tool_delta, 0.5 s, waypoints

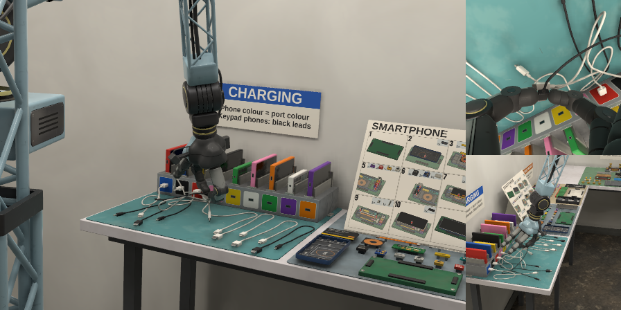R -38 436 1621, 9 95 28, -51 -20 83, 12, tips 0 -19 158, 30 126 156, 0 17 161, -30 127 155. Camera 495, 1 20 98, 100 -5 0

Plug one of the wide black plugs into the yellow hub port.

R454518533475486437488t500504498i500501500m500496498r500499500
